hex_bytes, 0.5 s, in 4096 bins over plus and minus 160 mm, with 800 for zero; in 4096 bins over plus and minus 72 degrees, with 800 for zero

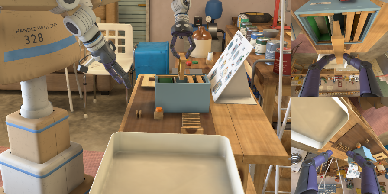R -69 344 1039, 46 84 29, -53 0 85, 37, tips 0 -27 146, 0 26 146. L 155 367 1459, 0 82 -57, 100 -1 -1, 17, tips 0 16 146, 0 -17 146. Base. Camera 608, 0 35 94, 100 0 0

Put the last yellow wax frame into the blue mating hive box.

800800800800800800B5F8008008008008008008807FF88E7AE7FC829FBC800800800800800800800800800
